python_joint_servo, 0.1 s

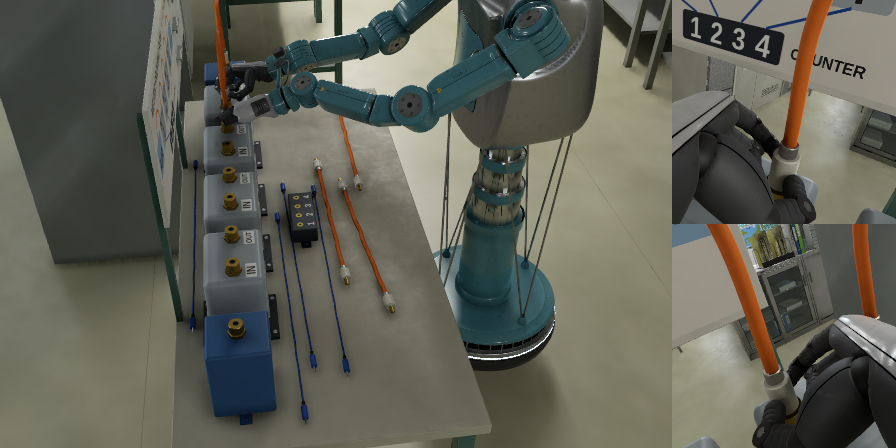R joints 48 5 -35 63 -15 -37 113, 735 -84 223, 64 59 -49, 70 -71 6, 10, tips 20 30 106, 17 65 109, 6 45 63. L joints 58 0 -54 52 -19 -43 128, 737 16 223, 64 -53 -55, -70 -70 -13, 9, tips 20 -31 106, 17 -65 110, 6 -45 62. Torso joints 338. Base. Camera 677 1658 1204, -10 -77 -63, -99 14 -1
right.servo_j([0.845, 0.084, -0.607, 1.091, -0.268, -0.650, 1.976])
right.gripper.move(0.010)
right.move_thumb(0.020, 0.030, 0.106)
right.move_index(0.017, 0.065, 0.109)
right.move_middle(0.006, 0.045, 0.063)
left.servo_j([1.020, -0.001, -0.934, 0.908, -0.328, -0.759, 2.230])
left.gripper.move(0.009)
left.move_thumb(0.020, -0.031, 0.106)
left.move_index(0.017, -0.065, 0.110)
left.move_middle(0.006, -0.045, 0.062)
torso.move(0.338)
base.move(0.000, 0.000, 0.000)

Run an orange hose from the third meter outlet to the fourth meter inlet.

right.servo_j([0.757, 0.162, -0.605, 1.312, -0.222, -0.753, 1.939])
right.gripper.move(0.020)
right.move_thumb(0.018, 0.022, 0.106)
right.move_index(0.017, 0.073, 0.108)
right.move_middle(0.006, 0.044, 0.068)
left.servo_j([0.952, 0.113, -0.958, 1.174, -0.282, -0.892, 2.197])
left.gripper.move(0.019)
left.move_thumb(0.018, -0.022, 0.106)
left.move_index(0.016, -0.072, 0.107)
left.move_middle(0.006, -0.044, 0.067)
